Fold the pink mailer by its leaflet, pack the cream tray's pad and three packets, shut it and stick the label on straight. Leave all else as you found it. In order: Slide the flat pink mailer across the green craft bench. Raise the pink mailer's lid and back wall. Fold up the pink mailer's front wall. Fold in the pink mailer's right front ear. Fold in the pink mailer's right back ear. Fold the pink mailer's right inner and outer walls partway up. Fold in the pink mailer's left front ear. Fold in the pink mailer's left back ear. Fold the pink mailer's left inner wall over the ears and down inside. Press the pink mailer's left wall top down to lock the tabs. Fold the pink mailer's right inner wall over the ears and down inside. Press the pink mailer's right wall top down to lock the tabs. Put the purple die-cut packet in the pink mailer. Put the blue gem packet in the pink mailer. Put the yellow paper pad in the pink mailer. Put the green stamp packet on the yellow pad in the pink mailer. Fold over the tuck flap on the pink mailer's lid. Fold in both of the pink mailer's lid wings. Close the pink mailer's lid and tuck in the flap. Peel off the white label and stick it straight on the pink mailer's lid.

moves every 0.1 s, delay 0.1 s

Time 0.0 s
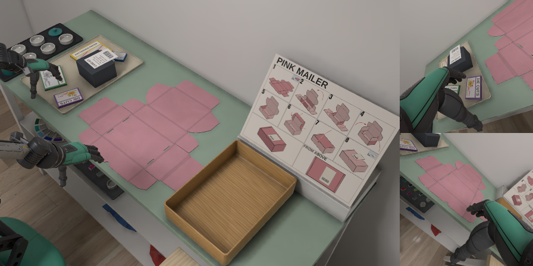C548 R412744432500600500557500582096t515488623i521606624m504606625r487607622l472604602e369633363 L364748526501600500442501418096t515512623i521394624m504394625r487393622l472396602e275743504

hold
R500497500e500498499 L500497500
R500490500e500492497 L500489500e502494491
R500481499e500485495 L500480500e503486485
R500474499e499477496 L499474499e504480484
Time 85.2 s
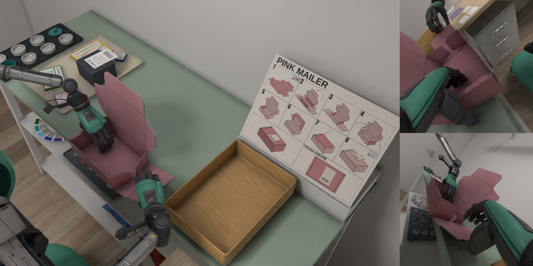C548 R456766431483581556475441577053t515514624i521581625m504583625r488583621l472587610e436706321 L408781489502600499430502572078t515500624i521406625m504408625r487406621l472405607e318700496

R491473518496503499500t500486500l500507498
R490472520496505499500t501489500
R492477516t501494499 Lm499493501
R495488508499502500500t501499500 Lm499495501
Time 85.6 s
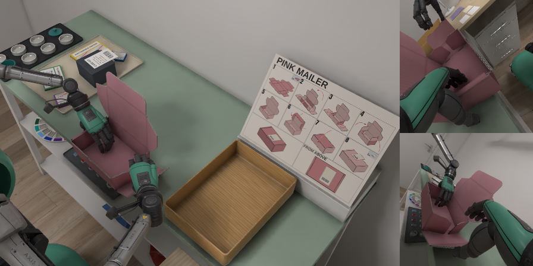C548 R453756437486584553478446581080t514497624i521592626m504592625r487593621l473592608e440700320 L408781490503600500430502571080t515500624i521406625m502402626r487406621l472405607e318700496

R499497503t501503500 Lm500496501
Rt501505501 Lm500497501
Rt502506501 Lm501498501
Rt502507501 Lm501499502
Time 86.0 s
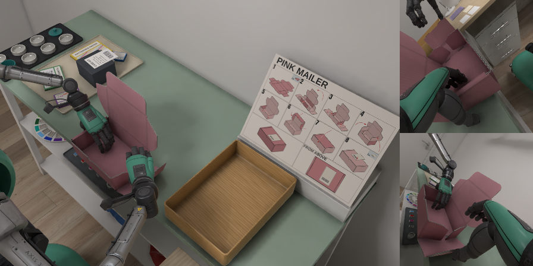C548 R452753438487584552479446582083t514495624i521592626m504593625r487593621l473593608e442698319 L408781490503600499430502571081t515500624i521406625m503402625r487406621l472405607e318700496

R503506495t502508501 Lm501500502
R506515486501498501500t501508501
R503518479500501501500 Lm501501502
R496514478497508500500m500499500r500499500l500499500
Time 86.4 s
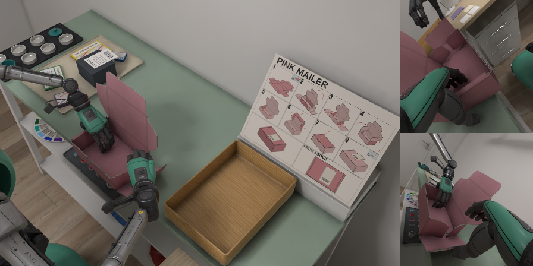C548 R453756436486584553479446581078t515500624i521592625m504593625r487593621l473593608e440699319 L408781490503600500430502571080t515500624i521406625m503403625r487406621l472405607e318700496

R490506484493515499500t501500500i500494500m500494500r500493500l500494501 Lm501502502
R487498493490520499500t500498500i500489500m500488500r500488500l500489501 Lm501502502
R487493501491521500500i500489500m500488500r500487500l499490500 Lm501503502
R492493505493519500500t499500500i500494500m500493500r500495500l499496499
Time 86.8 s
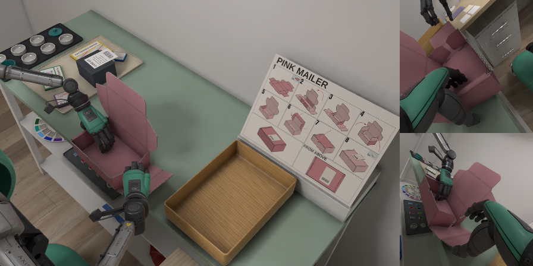C548 R449758429498589546497454589068t516502625i521585626m504585625r487584621l473583610e443686313 L408781490503600500430502571080t515500624i521406625m503404625r487406621l472405607e318700496

R498495506494516500500t500511500i500499500m500501500r500498500l499501499 Lm501504502
R502495506494514500500t500501500i500498500m500498500r500498500l500499500 Lm501505502
R499496506494513501500t500504500i500496500m500496500r500497500l500498500
R498497509494514501500t500506500l500498500 Lm501505502
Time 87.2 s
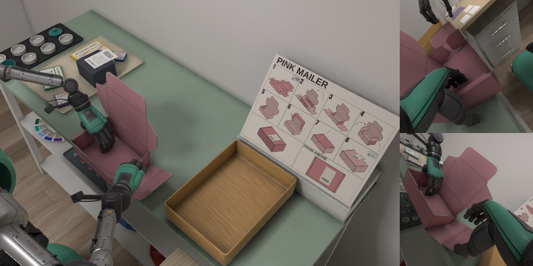C548 R448756431506592539515460590059t515507625i521581626m504582625r488580621l472581609e448679317 L409781490503600500430502571080t515500624i521406625m504404625r487406621l472405607e318700496

R500498517493520502500t500511500i500497500e499528513 Lm501506502
R503500524491526503500t500502500i500497500
R506504529490530505500t501513499i500491499m500496500 Lm501506501
R509509532491530506500t500502500i501500500m499500500 Lm501506501
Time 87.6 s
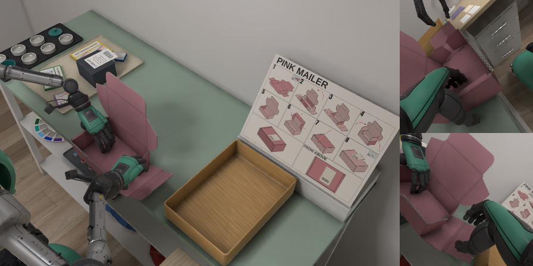C548 R448755436512595528541470586049t515513625i521577626m504577625r487578621l472579609e448689322 L409781489503600500430502571079t515500624i521406625m504405625r487406621l472405607e318700496

R509516530493526505500t500507499i500499500m500499500 Lm501507501
R508523524494521504500t499498500i500505500m500502500
R505533516496514502500
R500536511498508501500e489520519
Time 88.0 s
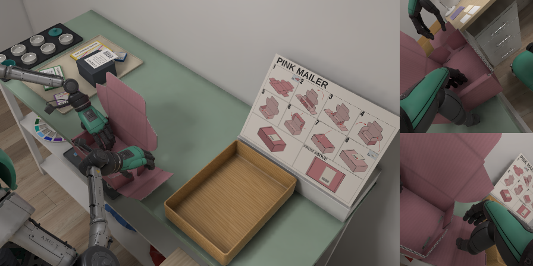C548 R451762447511599512572484568041t515519624i521575625m504576625r487578621l472579609e444709339 L409782489503600500430502571079t515500624i521406625m504405625r487406621l472405607e318700496

R491525513500503500500t500499500 Lm502507502
R483509519
R479501523 Lm502508502
R481498521
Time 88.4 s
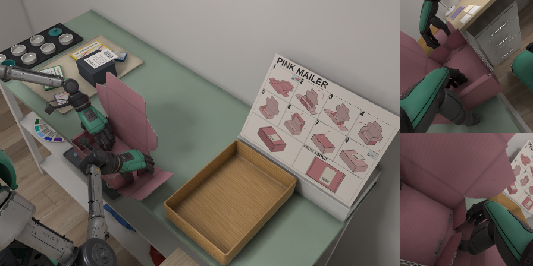C548 R448771452510599510576486563045t515517624i521577625m504577625r487578621l472579609e440716347 L409781489503600500430502571079t515500624i521406625m504405625r487406621l472405607e318700496

R495491506
R508482491501499499500t501496500i500504500m500504500r500503500l500504500
R513476482502495498500t501490500i500511500m500509500r500509500l500509500 Lm501509502
R508474479504489498500t500490500m500510500r500509500l501506501
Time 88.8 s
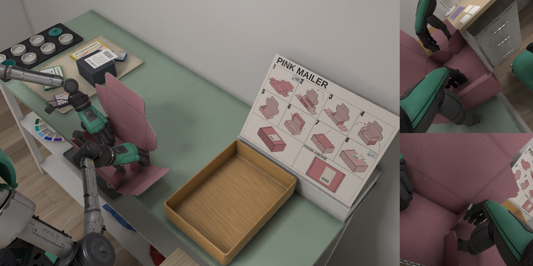C548 R445768455511599511576485563046t515516624i521577625m504577625r487578621l472580609e439718349 L409781489503600500430502571079t515500624i521406625m504405625r487406621l472405607e318700496

R502477476506481496500i500506500
R498481472509475494500l500502500e517453450
R495485469510472493500 Lm501509501
R494488468511471494500
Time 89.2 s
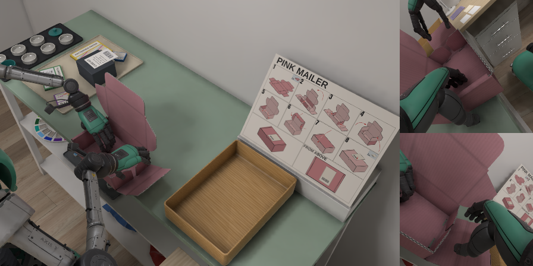C548 R447758446514597522558474578065t515507624i521587625m504587625r487587621l473587610e446704333 L409781489503600500430502571079t515500624i521406625m504406625r487406621l472405607e318700496

R496493472510472495500
R498499475510473497500
R499503481508477499500
R499506488505482500500
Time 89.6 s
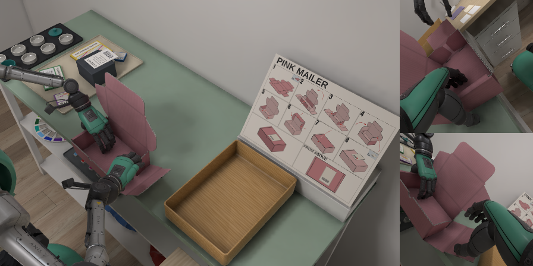C548 R445754435510591541522458588066t515506624i521587625m504587625r487587621l473589609e448684318 L409781489503600500430502571079t515500624i521406625m504406625r487406621l472405607e318700496

R499507493504486501500 Lm502509502
R500507495504488501500
R504509490502490500500e453548482
R507509489503489500500e454544487
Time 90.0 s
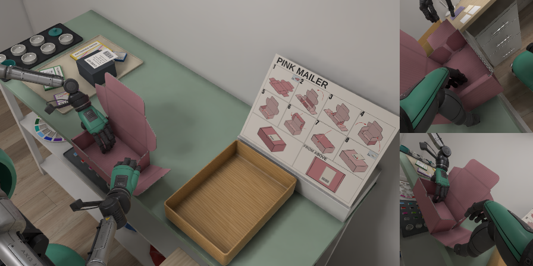C548 R444757430498587549500451587066t515506624i521587625m504587625r487587621l473589609e435694309 L409781489503600500430502571079t515500624i521406625m504406625r487406621l472405607e318700496

R508512484506482500500e461541500 Lm501510501
R508514482509475501500e474537511
R506509486508481501500e488524512
R502504495504491500500
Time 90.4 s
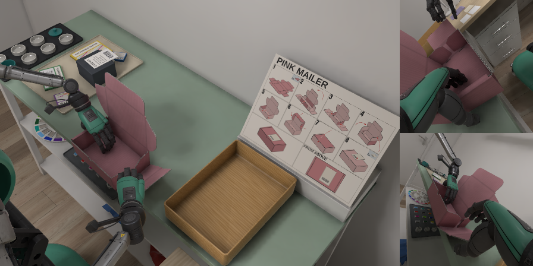C548 R447762423485583554478444580066t515506624i521587625m504587625r487587621l473589609e423708311 L409781489503600500430502571079t515500624i521406625m504406625r487406621l472405607e318700496

R500500501 Lm501510501
hold
hold
hold
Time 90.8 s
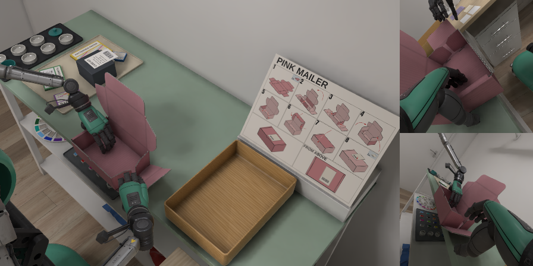C548 R447762422483582555475443578066t515506624i521587625m504587625r487587621l473589609e423708312 L409781489503600500430502571078t515500624i521406625m504407625r487406621l472405607e318700496

hold
R499499502
hold
Lm502509501
hold
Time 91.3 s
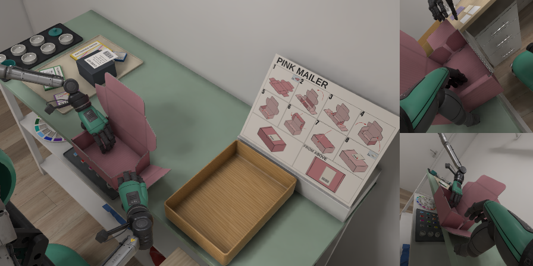C548 R447762422483582555475443578066t515506624i521587625m504587625r487587621l473589609e424708312 L409781489503600500430502571078t515500624i521406625m504406625r487406621l472405607e318700496

Lt501499501
R505501505t500503500i500498500m500499500r500499500l500499500
R514503512t500507500i500496500m500498500
R523504519t500502500i500499500m500499500
R527504521501500500500m500499500 Lt500499500i500501500m501505501r500504500l500503501
R521499520500501500500t500493500i500506500m500504500r500504500l500504499 Lt500494500i500504500m500504500r500506500l500505502
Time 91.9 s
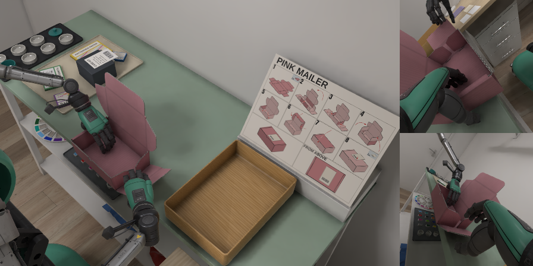C548 R453763428483582555475443578060t515510624i521584625m504586625r488586621l473588609e428712319 L409781489503600500430502571078t515499625i521406625m504406625r487406621l472405607e318700496

R507489518498502500500t500492500i500506500m500506500r500506500l500505498 Lm500503500r500505500
R495479518497504499500t500494500i500505500m500505500l500504499 Lt500495500r500503500
R490476518497505499500 Li500505501m500505501r500503500l500503501
R489476520497506499500t500496500i500504500m500504500r500503500l499505498
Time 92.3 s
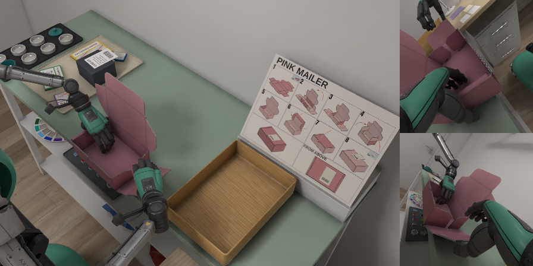C548 R455758435485583553478445580073t515503624i521591625m504591625r487592621l473591608e433708320 L409782489502600500430502571073t515494625i520407625m503405624r487412621l472410609e319700496

R490476522497507499500t500496500i500504500m500504500r500504500 Lt500501500i501504501l500502500
R491480520498507499500 Lt500502500r500501500
R495488511 Li501503500
Ri500501500 Lt500502500
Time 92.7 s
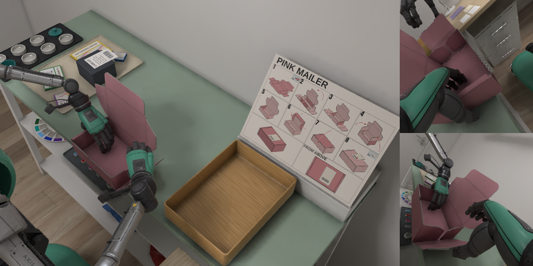C548 R452750442490585552484448584081t515498624i521594625m504595625r487595621l472594607e438703320 L409782489502600499430502571073t515494625i520407625m503405624r487414621l472413609e319700496

Lt500502500
Rl500502499
Lm501504501
hold
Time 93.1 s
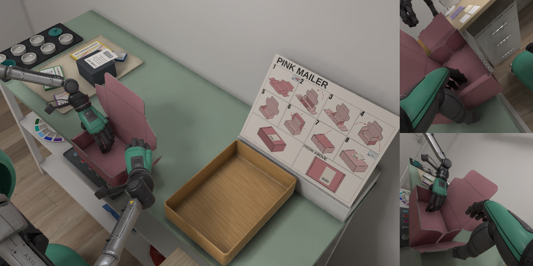C548 R451749443491585552485447584082t515498624i521595625m504595625r487596621l473594607e439702320 L409782489502600499430502571076t515497625i520407625m503405624r487414621l472412609e319700496

R501501501
R501502501
hold
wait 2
Re503497500
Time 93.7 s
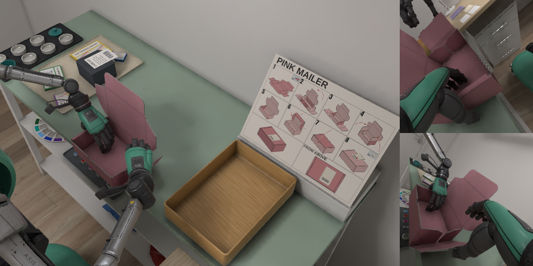C548 R451749443491585552485447584082t515498624i521595625m504595625r487596621l473594607e439702320 L409782489502600500430502571076t515497625i520407625m503405624r487414621l472412609e319700496

Re512486501
Re518477502
Re519474503
R501500500e516477504
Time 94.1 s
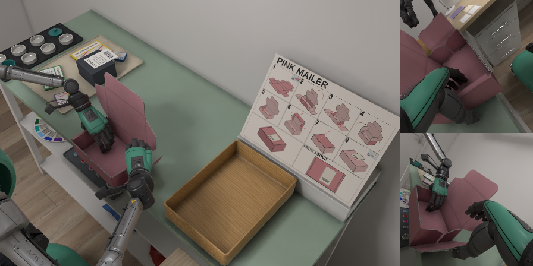C548 R451749443491585552484447584082t515498624i521595625m504595625r487596621l473594607e445695321 L409782489502600500430502571076t515497625i521407625m504405624r487414621l472412609e319700496

R501500500e513481504
Re511483504
R501500501e509486504
Re508487504
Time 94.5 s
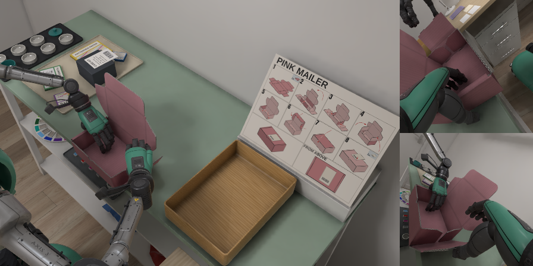C548 R451749443491585552484447584082t515498624i521595625m504595625r487596621l473594607e448689322 L409782489502600500430502571076t515497625i521407625m504405624r487414621l472412609e319700496

R501500500e508487505
Re507488504
R501500501500501500500e506489504
R509500511e508496512
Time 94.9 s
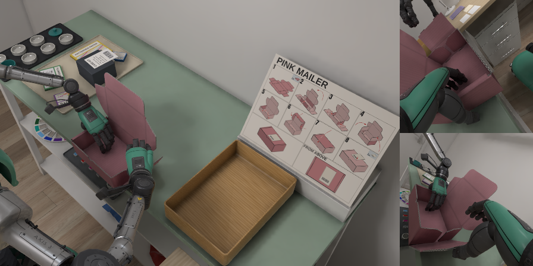C548 R451749443491585552484447584082t515498624i521595625m504595625r487596621l473594607e452683324 L409782489502600500430502571076t515497625i521407625m504405624r487414621l472412609e319700496

R521499524500502500500
R529499534
R530498536499502501500
R510497518499504500500
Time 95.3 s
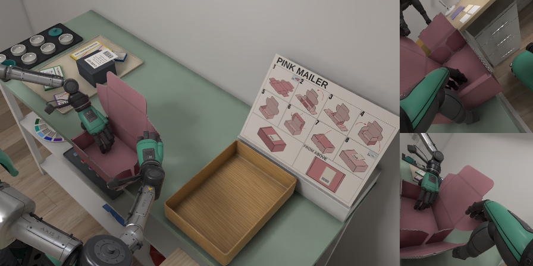C548 R461749454492585552486448584082t515498624i521595625m504595625r487596621l474593608e457685335 L409782489502600500430502571076t515497625i521407625m504405624r487414621l472412609e319700496

R481495491499506500500
R464494478499511499500
R464492484499516499500l498504498
R472492498499522500500l499503499
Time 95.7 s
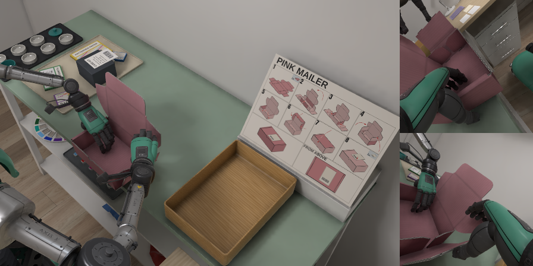C548 R453747450498586552496448586082t514498624i521595625m504595625r487596621l473594607e455684329 L409782489502600500430502571076t515497625i521407625m504405624r487414621l472412609e318700496

R481491509500528500500t501500500
R487492513500532499500
R491493511500533499500
R495496507500533499500e486543524
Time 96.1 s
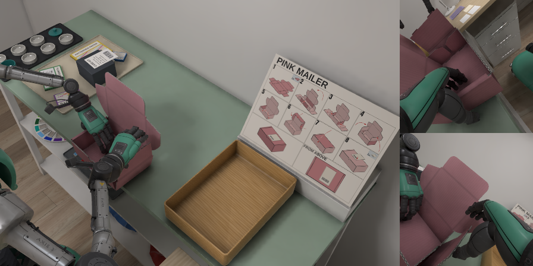C548 R447743452521586547534449579082t515498624i521595625m504595625r487596621l472596606e448697328 L409782489502600499430502571076t515497625i521407625m504405624r487414621l472412609e318700496

R498497504500534499500e483544529
R500499502500534499500t501501500e479544533
R501499501500533499500
R500500501500524499500
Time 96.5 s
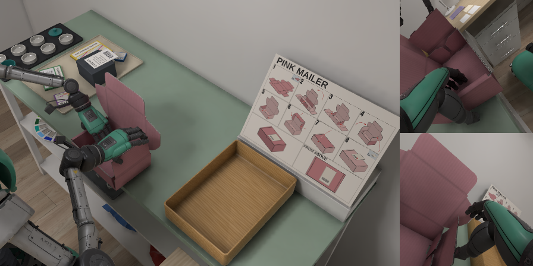C548 R447742451540586533566449554082t515498624i521595625m504595625r487596621l472597606e440714340 L409782489502600500430502571076t515497625i521407625m504405624r487414621l472412609e319700496

hold
R500501502499503499500t501500500
hold
R501500501500500500500
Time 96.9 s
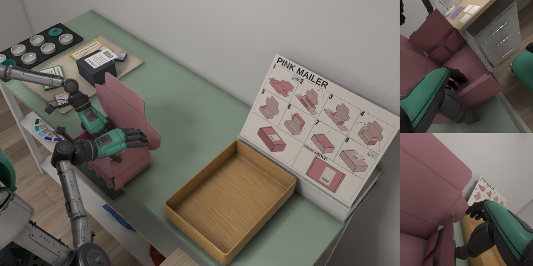C548 R447742451543586528571448547081t515499624i521595625m504595625r487596621l472597606e437718344 L409782489502600500430502571076t515497625i521407625m504405624r487414621l472412609e319700496

hold
R500501501
R499513499500502501500
R498530496501504502500
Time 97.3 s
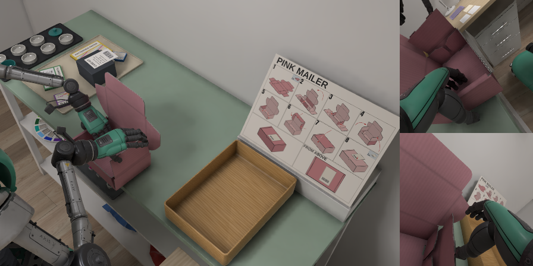C548 R447744451543586528572449547082t515499624i521595625m504595625r487596621l472597606e437718344 L409782489502600500430502571076t515497625i521407625m504405624r487414621l472412609e319700496

R496540494502502501500
R493539494504498498500e494503491
R490532495506490494500t501499500
R487524496509482491500
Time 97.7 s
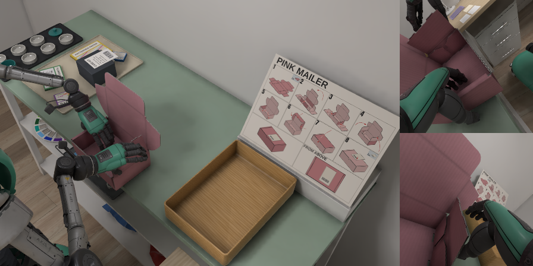C548 R445757449544584532571446545081t515499624i521595625m504595625r487596621l472597606e434720342 L409782489502600499430502571076t515497625i521407625m504405624r487414621l472412609e319700496

R489514497507483492500
R493507498504491496500
R498501501
Rt502498500
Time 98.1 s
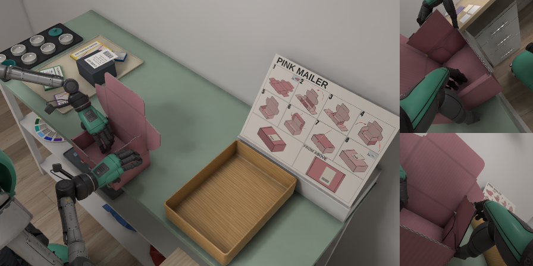C548 R442762448544577546557436552081t514499624i521595625m504595625r487596621l472597606e435717335 L409782489502600500430502571076t515497625i521407625m504405624r487414621l472412609e318700496

hold
R499500502500496500500
R497500502500490500500t503499500
R496500503500485501500
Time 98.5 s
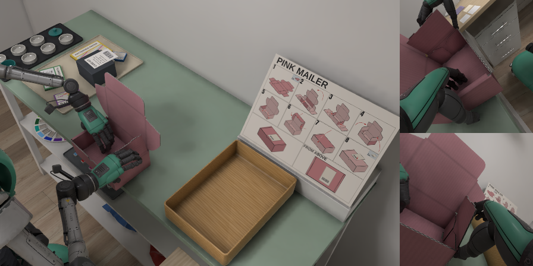C548 R441762449541577549553436556082t514498624i521595625m504595625r487596621l472597606e437715334 L409782489502600499430502571076t515497625i521407625m504405624r487414621l472412609e318700496

R496500503499483501500t503499500
R497500504498483502500t503499500
R497501505496484503500t503499500
R498502505494485505500
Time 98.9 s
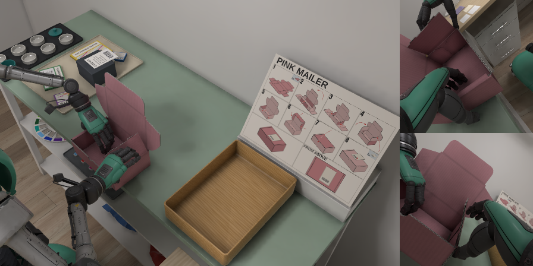C548 R440762450529578555541438567082t515498624i520596625m504595625r487596621l472597606e441709332 L409782489502600500430502571076t515497625i521407625m504405624r487414621l472412609e318700496

R499502506492486507500i502499500
R500503506490488508500
R501503506489491509500
R501504506489494509500i502499501
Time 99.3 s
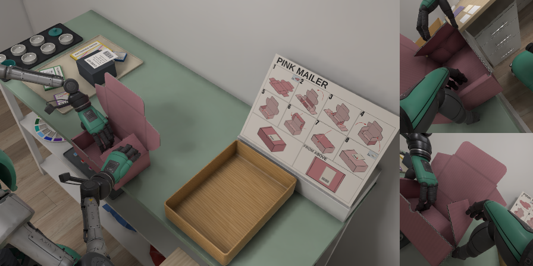C548 R438764452510587548532452581083t515497624i520595625m504595625r487596621l472597606e447702332 L409782489502600500430502571076t515497625i521407625m504405624r487414621l472412609e318700496

R502504505490496509500i502499501
R503504503492498509500
R503503502495500509500t502501500
R503505501498500509500
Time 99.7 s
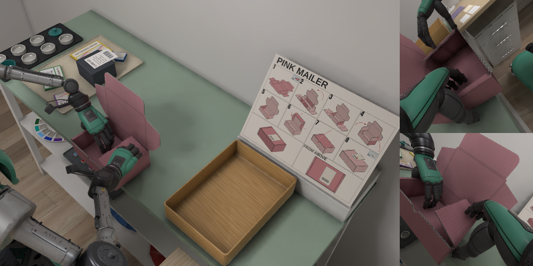C548 R439765453497592539534465587083t515497624i523595626m504595625r487596621l472597606e451698336 L409782489502600499430502571076t515497625i521407625m504405624r487414621l472412609e318700496

R503508501499499509500i499500500
R503510501499497508500t503502501
R502513501499496508500
R501512501500497506500m499500501
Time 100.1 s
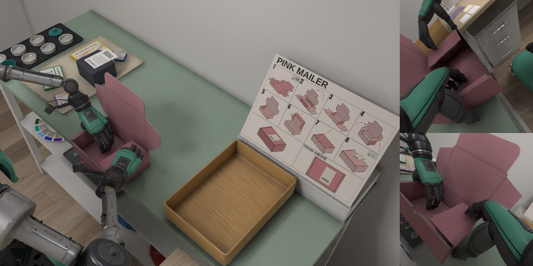C548 R439766453487591539534467588083t515497624i522595626m505595625r488597621l472597606e452697336 L409782489502600500430502571076t515497625i521407625m503405624r487414621l472412609e319700496

R501511501m499500501
Rt500502500
Rt500506501i499498500m500498500
Rt500510501i499497500m500497500
R502506503497501502500t500509501
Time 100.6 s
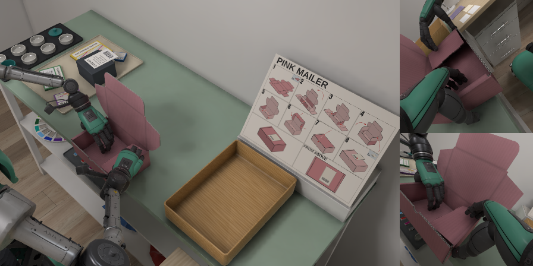C548 R439767453484590540533467588081t515499625i521594626m504596625r489599620l472597606e452697336 L409782489502600500430502571076t515497625i520407625m503405624r487414621l472412609e319700496

R505502505m500496500r499491501l500495502
R505501506496499499500t502512500i500495500m500494500
R504502506494496496500t503515500i500493500m499494500r498492501l500495502
R502504505493494493500t503516500i500493500m499495500r498494501l500497501
